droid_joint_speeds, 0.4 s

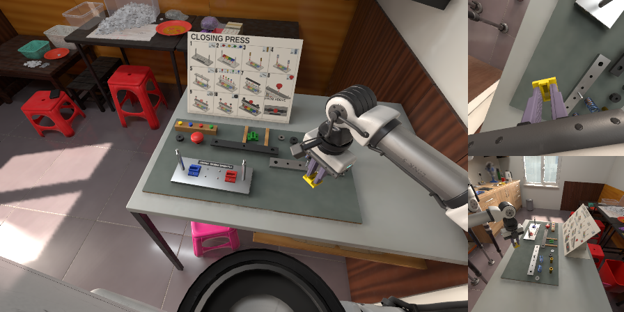R joints 77 92 -83 127 -84 95 -88, 609 -87 934, 0 0 -100, 66 76 0, 15. Torso joints 629. Base. Camera 243 22 1414, 60 18 -78, 29 -96 0

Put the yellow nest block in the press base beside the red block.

[-0.55, 0.15, 0.04, 0.04, 0.16, -0.07, 1.23, 0.91, 0.000, 0.000, 0.000, 0.000]
